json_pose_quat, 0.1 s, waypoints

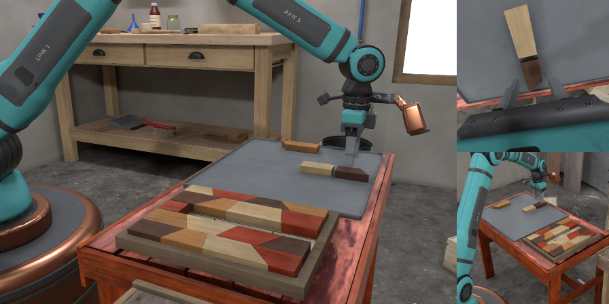R 868 362 619, -1 0 -100, 6 100 0, 55. Camera 939 -603 926, -36 88 -30, 93 38 -1
{"arm": {"position": [0.868, 0.362, 0.619], "rotation": [0.003, -0.029, -1.000, 0.002], "gripper": 0.055}}

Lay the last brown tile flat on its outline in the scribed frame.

{"arm": {"position": [0.868, 0.361, 0.613], "rotation": [-0.001, -0.029, -1.000, -0.001]}}
